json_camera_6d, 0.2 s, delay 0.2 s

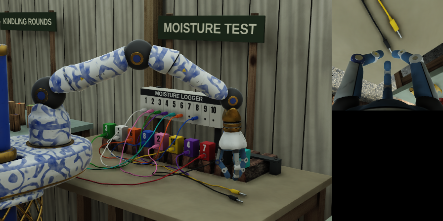R 222 211 1614, 5 98 17, 91 2 -41, 22, tips 0 -19 147, 16 10 146, -16 10 146. Base. Camera 1364, 1 -98 -18
{"arm": {"position": [0.222, 0.211, 1.614], "rotation": [0.406, -0.181, 0.896, 0.912, 0.022, -0.409], "gripper": 0.022, "thumb": [0.000, -0.019, 0.147], "index": [0.016, 0.010, 0.146], "middle": [-0.016, 0.010, 0.146]}, "base": [0.000, 0.000, 0.000]}

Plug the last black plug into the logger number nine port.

{"arm": {"position": [0.233, 0.231, 1.599], "rotation": [0.470, -0.147, 0.870, 0.883, 0.096, -0.460], "gripper": 0.023, "thumb": [0.000, -0.019, 0.147], "index": [0.016, 0.010, 0.146], "middle": [-0.016, 0.010, 0.146]}, "base": [0.000, 0.000, 0.000]}
